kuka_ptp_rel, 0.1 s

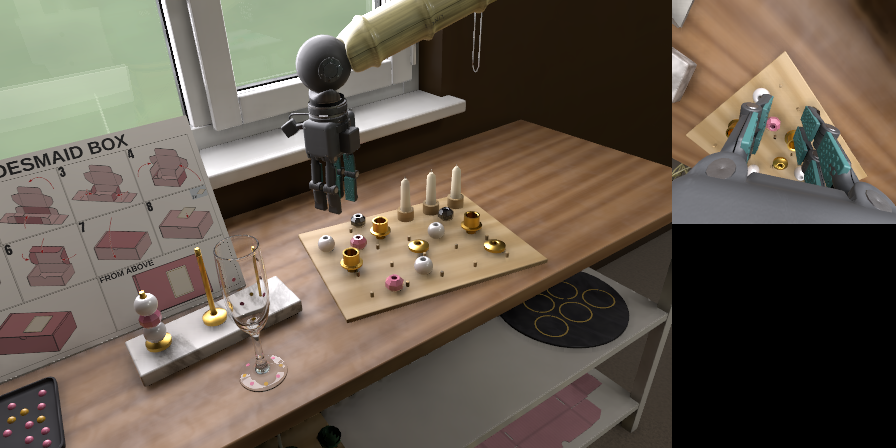R joints 104 40 63 100 98 71 -131, 767 -173 860, 0 0 -100, 12 -99 0, 40. Torso joints 614. Camera 207 423 1286, 59 -62 -51, -75 -65 -8

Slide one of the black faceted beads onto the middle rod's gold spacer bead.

PTP_REL {A1 -0.28, A2 1.27, A3 -0.62, A4 -0.07, A5 -0.49, A6 -0.53, A7 -1.24}
